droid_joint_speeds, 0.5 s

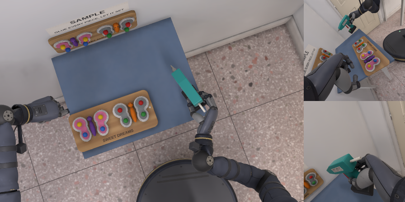R joints 14 10 -55 127 -57 -84 120, 491 -32 916, 86 39 -34, 48 -84 24, 22, tips 15 27 125, 21 64 125, 5 63 125, -12 62 122, -28 61 109. L joints 107 76 -106 78 130 -83 -78, 482 449 932, 0 0 -100, -21 98 0, 12, tips 17 -28 106, 17 -66 108, 6 -43 74, -10 -41 66, -22 -39 60. Torso joints 598. Base. Camera 318 136 2164, 14 -2 -99, -13 -99 0

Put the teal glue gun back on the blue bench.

[-0.14, -0.24, -0.07, -0.31, -0.49, -0.22, 0.53, 0.93, 0.000, 0.000, 0.000, 0.000, 0.000, 0.000, 0.000, 0.000, 0.000, 0.000, 0.000, 0.000, 0.000, 0.000, 0.000, 0.00, 0.00, 0.00, 0.00, 0.00, 0.00, 0.00, 0.88, 0.000, 0.000, 0.000, 0.000, 0.000, 0.000, 0.000, 0.000, 0.000, 0.000, 0.000, 0.000, 0.000, 0.000, 0.000, 0.001, 0.000, 0.000, 0.000]
